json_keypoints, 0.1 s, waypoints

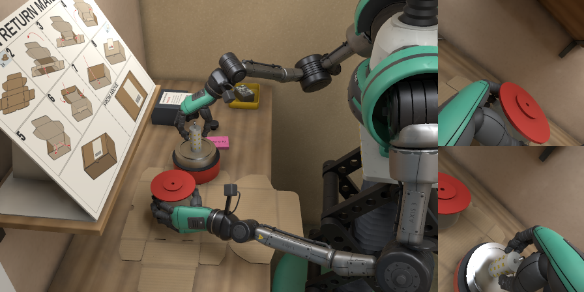R 507 -18 134, 0 1 -100, 96 29 0, 35, tips 14 20 125, 24 71 126, 6 70 125, -10 42 57, -22 41 51. L 508 179 84, 57 -79 -21, -81 -58 -1, 86, tips 15 4 125, 21 -97 126, 4 -97 125, -13 -95 121, -28 -95 107. Base. Camera 238 883 839, 17 -76 -62, -98 -22 0
{"right": {"points": [506.7, -19.7, 253.9, 480.3, -25.9, 133.8, 533.0, -10.2, 134.0], "thumb": [14.1, 20.2, 124.7], "index": [24.2, 70.5, 125.7], "middle": [6.0, 69.8, 125.3], "ring": [-10.0, 41.9, 56.6], "little": [-22.1, 41.1, 51.2]}, "left": {"points": [439.1, 274.3, 108.8, 464.8, 148.4, 83.0, 550.6, 209.9, 84.2], "thumb": [15.1, 3.5, 124.8], "index": [20.7, -97.3, 125.9], "middle": [4.2, -96.9, 125.1], "ring": [-12.7, -95.5, 121.2], "little": [-28.0, -95.0, 106.7]}, "base": [0.0, 0.0, 0.000]}

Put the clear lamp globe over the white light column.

{"right": {"points": [505.7, -21.1, 285.7, 472.8, -28.2, 165.2, 540.4, -8.2, 166.2], "thumb": [15.1, 13.8, 124.7], "index": [24.1, 78.6, 125.6], "middle": [6.0, 78.3, 125.2], "ring": [-10.0, 40.3, 61.7], "little": [-21.1, 39.6, 55.7]}, "left": {"points": [440.3, 275.1, 108.9, 470.4, 153.1, 82.8, 544.9, 205.1, 83.9], "thumb": [15.3, -13.7, 126.5], "index": [20.9, -91.0, 127.3], "middle": [4.3, -92.0, 125.2], "ring": [-12.6, -91.7, 121.4]}, "base": [-0.5, 0.2, 0.000]}
